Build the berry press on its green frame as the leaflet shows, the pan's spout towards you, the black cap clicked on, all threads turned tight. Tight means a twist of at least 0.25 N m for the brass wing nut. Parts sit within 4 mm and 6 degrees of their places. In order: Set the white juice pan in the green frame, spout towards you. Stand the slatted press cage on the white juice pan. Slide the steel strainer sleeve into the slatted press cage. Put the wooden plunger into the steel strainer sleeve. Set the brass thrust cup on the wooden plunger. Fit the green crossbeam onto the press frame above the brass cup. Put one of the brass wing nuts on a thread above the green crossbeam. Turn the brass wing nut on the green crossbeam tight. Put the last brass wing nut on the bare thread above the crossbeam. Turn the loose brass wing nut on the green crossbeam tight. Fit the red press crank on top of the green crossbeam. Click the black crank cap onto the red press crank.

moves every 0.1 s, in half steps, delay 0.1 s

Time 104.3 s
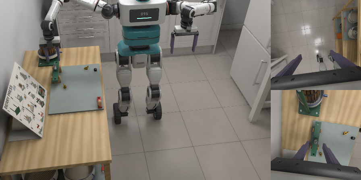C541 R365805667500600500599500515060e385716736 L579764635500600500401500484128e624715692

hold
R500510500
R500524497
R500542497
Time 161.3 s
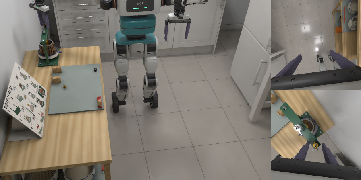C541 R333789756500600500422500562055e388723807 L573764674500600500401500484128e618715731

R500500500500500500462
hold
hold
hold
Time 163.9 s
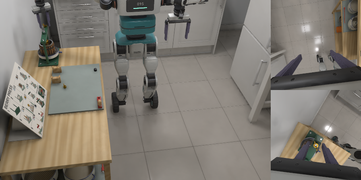C541 R333790756500600500581500559054e390712804 L573764674500600500401500484128e618715731

R500500500500400500500
R500500500500400500500
R500500500500400500500
R500500500500398500500
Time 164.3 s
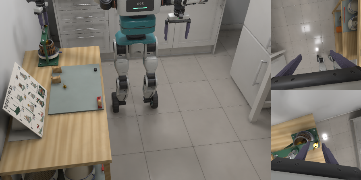C541 R333789756500600500519500598054e389717806 L573764674500600500401500484128e618715731

R500500500500398500500e495524507
R500500500500398500500
R500500500500398500500
R500500500500400500500
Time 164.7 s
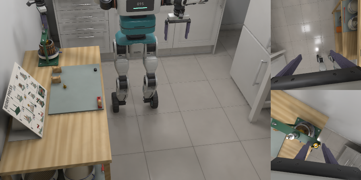C541 R333789756500600500445500583054e388721807 L573764674500600500401500484128e618715731

R500500500500400500500e498516504
R500500500500400500500
R500500500500398500500
R500500500500400500500e497516502
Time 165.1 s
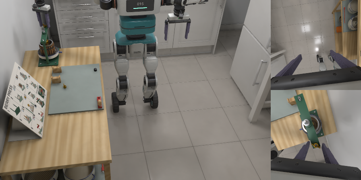C541 R333789756500600500403500522054e387724807 L573764674500600500401500484128e618715731

R500500500500416500500
R500500500500436500500
R500500500500464500500
R500500500500488500500
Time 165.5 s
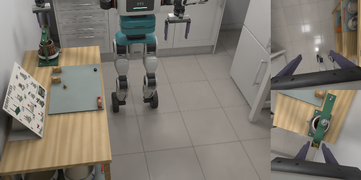C541 R333789756500600500406500466054e387727808 L573764674500600500401500484128e618715731

hold
R500500500500500500460
R500500500500500500460
R500500500500500500460
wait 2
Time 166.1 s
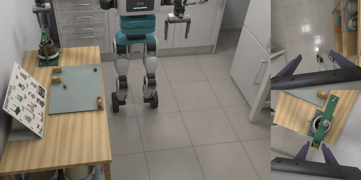C541 R333789756500600500407500464048e387727808 L573764674500600500401500484128e618715731

R500500500500502500471
hold
hold
hold
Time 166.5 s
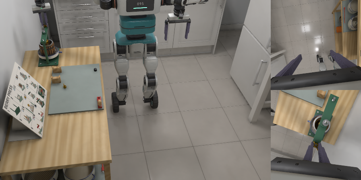C541 R333789756500600500406500465020e387727808 L573764674500600500401500484128e618715731

hold
hold
hold
R502500499500524500500
R502500499500552500500
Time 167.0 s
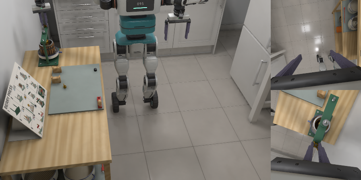C541 R333789756500600500406500465019e387727808 L573764674500600500401500484128e618715731

R502500499500576500500e503494500
R502500499500590500500
R500500500500584500500
R500500500500568500500e499496498
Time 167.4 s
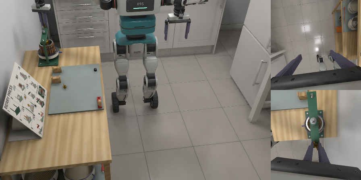C541 R333789756500600500401500516019e387725808 L573764674500600500401500484128e618715731

R500500500500554500500
R499500498500546500500
R499500498500542500500
R499500498500542500500
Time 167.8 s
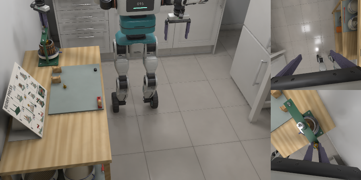C541 R333789756500600500420500559019e388723807 L573764674500600500401500484128e618715731

R500500500500544500500
R500500500500542500500
R500500500500528500500
hold
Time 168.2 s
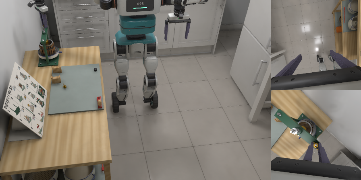C541 R333789756500600500437500577020e388722807 L573764674500600500401500484128e618715731

R500500500500498500500
hold
hold
hold
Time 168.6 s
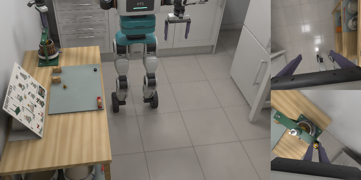C541 R333789756500600500438500578019e388722807 L573764674500600500401500484128e618715731

hold
R500500500500500500535
hold
hold
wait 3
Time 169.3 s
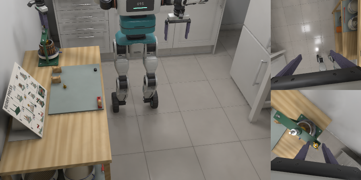C541 R333789756500600500438500578054e388722807 L573764674500600500401500484128e618715731

R500496500
R500486500
R506472498
R517454496500498500500
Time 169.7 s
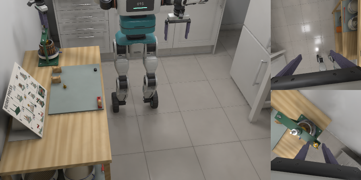C541 R333786755500600500438500578054e388720807 L573764674500600500401500484128e618715731

R528448493500492500490
R540462489500478500500
R550482483500468500500
R559498478500464500500
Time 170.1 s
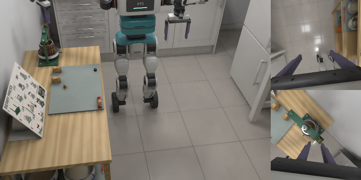C541 R340778753500600500429500571044e391717808 L573764674500600500401500484128e618715731

R563510470502462499500e504512512
R565524453500462497500
R562540440499464498500
R555550431499466498500
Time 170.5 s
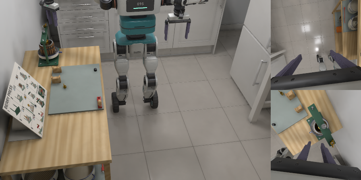C541 R356783743500600500411500545044e391719810 L573764674500600500401500484128e618715731

R548554426499470498500
R542558421500474500500
R537558419500476500500e461522442
R532558415499476498500
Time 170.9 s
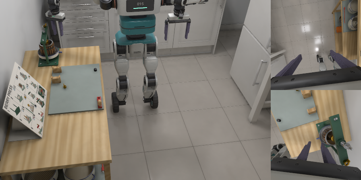C541 R364794729500600500404499527044e385721803 L573764674500600500401500484128e618715731

R528556413499478498500
R525554413500478500500
R523552410498480501500
R522550408498480501500
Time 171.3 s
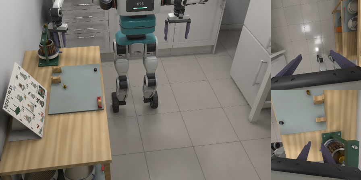C541 R371808707500600501400500509044e376728781 L573764674500600500401500484128e618715731

R522548408498482501500
R520548407497482500500
R518546411499482498500
R518542424500482500500
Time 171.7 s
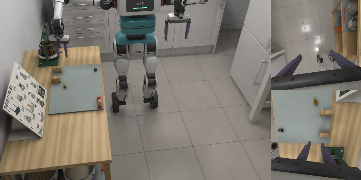C541 R375817690501600500400501496044e374734766 L573764674500600500401500484128e618715731

R515532439498486501500
R509520460498492501500
R503512478498496501500
hold
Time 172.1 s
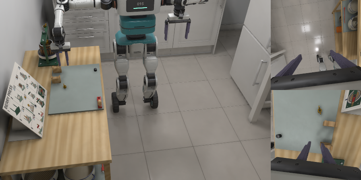C541 R378823678500600501401501487044e375742752 L573764674500600500401500484128e618715731

R500500497
hold
hold
B502500500
B512500500
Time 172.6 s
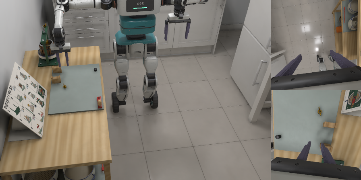C541 R378824677500600500401500487044e375743751 L573764674500600500401500484128e618715731

B527500500
B541500500
R502504496 B551500500
B556500500
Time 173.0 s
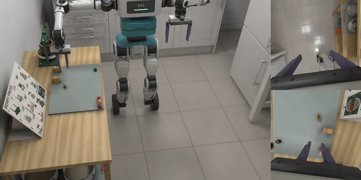C541 R380823667500600500401500487044e376742741 L574764664500600499401500484128e620715721

B555500501
B548500501
B538500500
B524500500
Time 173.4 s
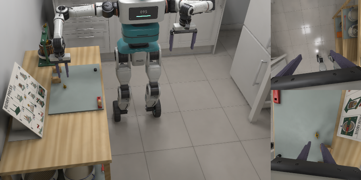C541 R384824641500600501401500487044e381743713 L579764638500600500401500484128e624715694

hold
hold
hold
hold
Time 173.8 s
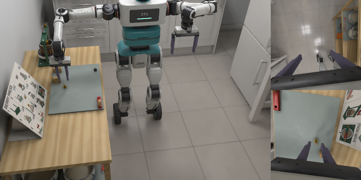C541 R385824637500600500401500487044e381743711 L579764635500600500401500484128e624715692

hold
hold
hold
R500510500
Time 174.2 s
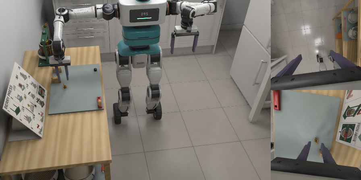C541 R385824638500600500401500487044e381742711 L579764635500600500401500484128e624715692

R499522498
R497540500
R497554500
R498556501
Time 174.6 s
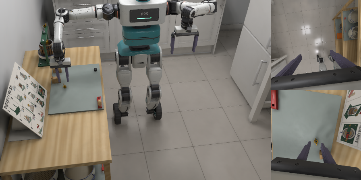C541 R384830638500600500401500487044e382744710 L579764635500600500401500484128e624715692

R500550500
R500536500
R500522500
R500512500
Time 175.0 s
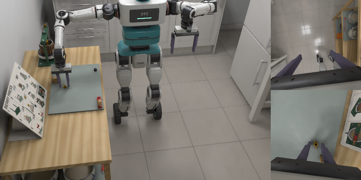C541 R384839638500600500401500487044e382746708 L579764635500600500401500484128e624715692

hold
hold
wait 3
R498498501
hold
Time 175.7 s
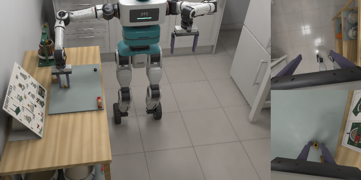C541 R384841638500600500401500487044e382746708 L579764635500600500401500484128e624715692

R501500502
hold
R500500500
R500500500500500500463
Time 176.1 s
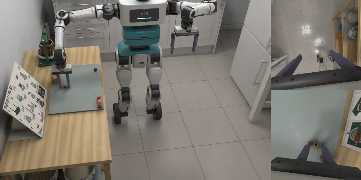C541 R384841638500600500401500487044e382746708 L579764635500600500401500484128e624715692

hold
hold
hold
hold
hold
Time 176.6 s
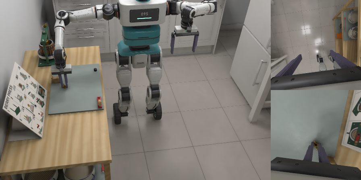C541 R384841638500600500401500487019e382746708 L579764635500600500401500484128e624715692

R500498500
R500488500
R498474501
R495450507
R491430515500502500500
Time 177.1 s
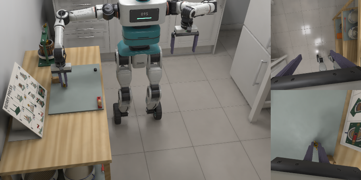C541 R384837638500600500401500487019e382745709 L579764635500600500401500484128e624715692

R481416531500508500500
R471412547502516499500
R463420563502520499500
R457430571500522500500e499464572
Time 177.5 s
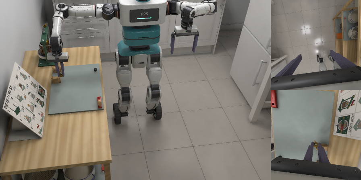C541 R379818646500600500400500495019e380738718 L579764635500600500401500484128e624715692

R452436577500522500500
R450440578502524499500
R451440580502524499500
R452440577502522499500
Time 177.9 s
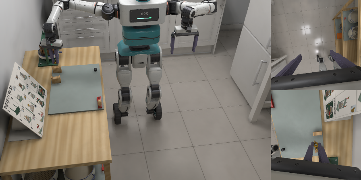C541 R368804663500600499401500513019e381730735 L579764635500600500401500484128e624715692

R452440577500522500500
R450440578501524502500e519480556
R450440578503524500500e519486549
R450442578502522499500
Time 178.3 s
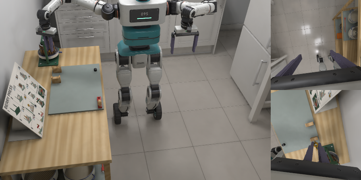C541 R358791680500600499405500530019e385724749 L579764635500600500401500484128e624715692

R448454582500524500500
R446468587501526502500
R450486581501524502500
R455500569502520499500
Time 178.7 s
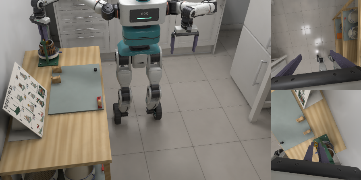C541 R346782698500600499412500547019e390720758 L579764635500600500401500484128e624715692

R471508547502514499500
R483508527501508502500e503508510
R493506511
hold
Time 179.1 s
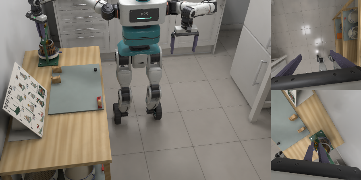C541 R340783707500600500416500555019e391721762 L579764635500600500401500484128e624715692

R500500500
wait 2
R500502500
R500506500
R499510498
